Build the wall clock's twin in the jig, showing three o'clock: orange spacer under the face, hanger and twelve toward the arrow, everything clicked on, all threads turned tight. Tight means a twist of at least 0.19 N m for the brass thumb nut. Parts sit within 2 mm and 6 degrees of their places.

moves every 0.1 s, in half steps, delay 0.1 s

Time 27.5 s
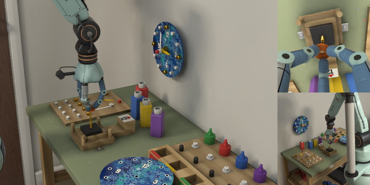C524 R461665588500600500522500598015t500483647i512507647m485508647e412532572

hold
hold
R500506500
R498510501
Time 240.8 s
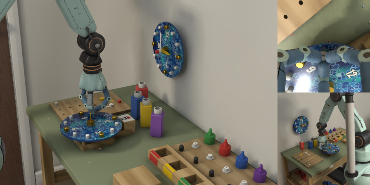C524 R462680608500600500578500437006t500488633i510506632m491505632e423543585

R500514491i477485475m522486477
R499522489t500521481i477484474m522485476
R500528491t500521482i475486473m524486473
R500534491
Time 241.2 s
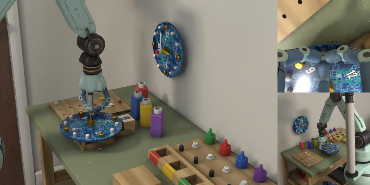C524 R462681607500600501578500437007t500487632i511505632m492505632e424544585

Ri474486473
R498530492
R499514494t500523484i473486473m525485474
R498500497t500523483i472486472m525485473
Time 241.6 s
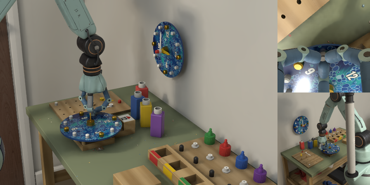C524 R462682607501600501578500437007t500487630i511505631m491505630e424544585

R498494501t500524481i472486470m526485471
R499490503t500524480i472485468m526484469
R500490504t500524479i471484466m527484467
hold
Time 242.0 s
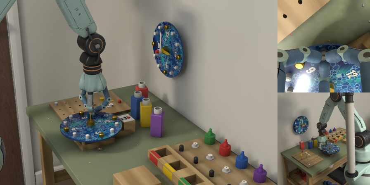C524 R462681607500600500578500437006t500488632i511505632m492506632e423543585

hold
hold
R501502502
R499506503t500518484i476486475m522486475
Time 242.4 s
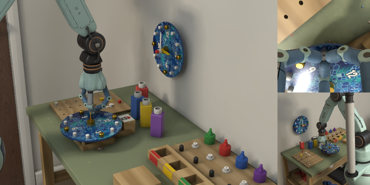C524 R462680608500600500578500437006t500489633i511506633m492506632e423543585

Rt500507495i490494493m509494493
Rt500499500i501500500m499500500
Rt500497500i503502500m497502500
Rt500494500i505503500m495503500
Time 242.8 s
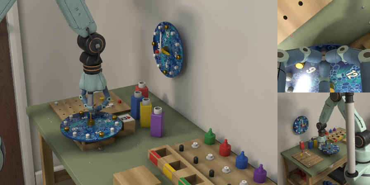C524 R462681608500600500578500437007t500488633i511506633m491506632e423543586

Rt500493500i506504500m493504500
Rm494502500
Ri502501500
R500498500
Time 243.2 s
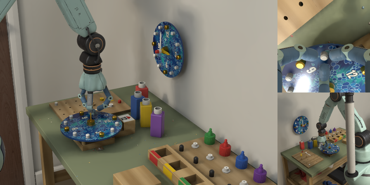C524 R462681608500600500578500437021t500481633i516509633m485510632e423543586

R500486500
R498472504
R484466516500504500500
R468470532500508500500
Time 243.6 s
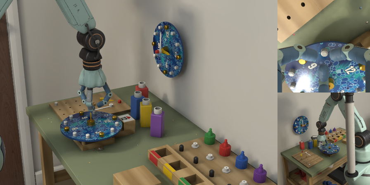C524 R462677609500600500578500437022t500481632i517509633m484510632e421542585

R447476553500514500500
R432482566500520500500
R426490572501524502500
R422498577501528502500
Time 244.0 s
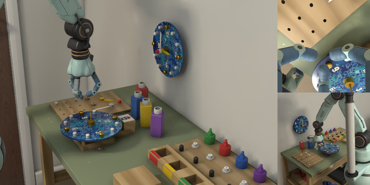C524 R452672619501600500571499430022t500481632i517509633m484510632e414538587

R423504578501528502500
R422510577501528502500
R424518573501526502500
R429528570501522502500
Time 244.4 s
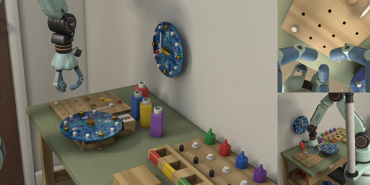C524 R433673638500600499553499415022t500481632i517509633m484510632e407538595

R447538553503514501500
R465542536
R482540517
R494536506
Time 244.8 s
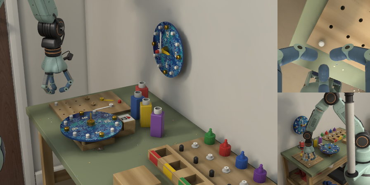C524 R423680648500600500546500411022t500481632i517509633m484510632e405544605

R500522500
R502506499500500500500
hold
hold
R499510498
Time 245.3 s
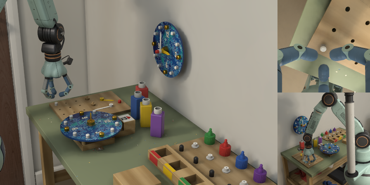C524 R423685648500600500546500411022t500481632i517509633m484510632e407547609

R499520498
R499526498
R499530498
R499526498
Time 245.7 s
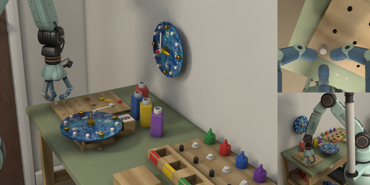C524 R422688648500600500546500411022t500481632i517509633m484510632e408549611

R500518500
R500510500
hold
hold
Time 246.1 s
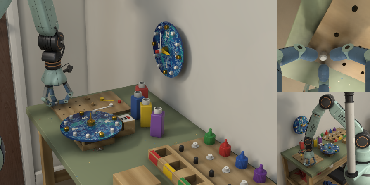C524 R422693648500600500546500411022t500481632i517509633m484510632e409551613

Rt500506500i495498500m504498500
hold
Rt500505500i495497500m504498500
Rt500504500i495497500m504498500
Rt500504500i496497500m504498500
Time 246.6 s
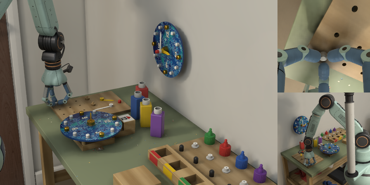C524 R422693648500600500546500411013t500486632i513508633m487508632e409551613

Rt500499500i495497500m504497500
Ri500500499m504497500
Rm504497500
Rt500504498i495497496m503498497
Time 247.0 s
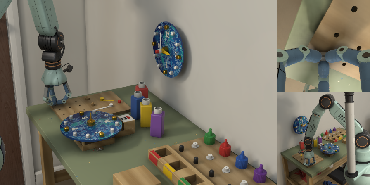C524 R422693648500600500546500411007t500487633i510506634m491505633e409551613

Rt500505498i493496496m503499497
R501500502m503499497
R500492500t500505497m505497496
R500478500500502500500t500505497i493496495m506496495
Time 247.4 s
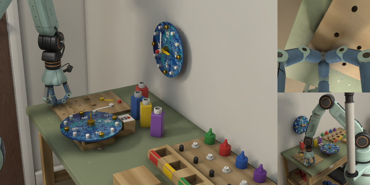C524 R422692648500600500546500411006t500487633i509506633m491505633e409551613

R504460495500504500500t500506496i492495494m507496494
R514444488500508500500m508495494
R531438473500516500500
R547438462500522500500
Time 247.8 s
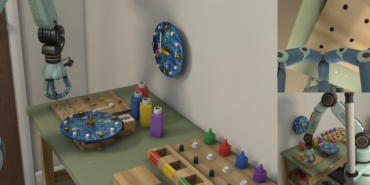C524 R424684647500600500543500410006t500487633i509505633m491505632e407546607

R562444451498528501500t500507496i491495494
R570454444498532501500
R576464439500534500500t500508495i490494492m509495493
R577474438500534500500t500508494i489494491m510494492
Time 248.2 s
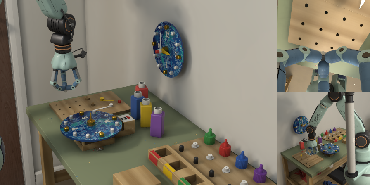C524 R436672637500600500524500403006t500488633i509505633m491505633e408539595

R577480438497534499500t500509494i488494491m511494492
R579484437497534499500
R581490436499534498500
R577498438499530498500
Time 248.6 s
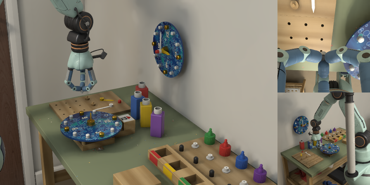C524 R453667623499600500498500400006t500488633i509506633m491505633e412537587

R574504440499524498500
R567510444499518498500
R552518457497510499500t500508494i489494491m510494492
R535524473t500507495i490495492m509494493
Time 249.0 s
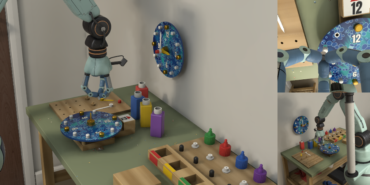C524 R468668609500600501479500402006t500488633i509506633m491505633e419539582

R518528487500500500500t500506495i491495493m507495494
R507528496
R499518498
R498506501
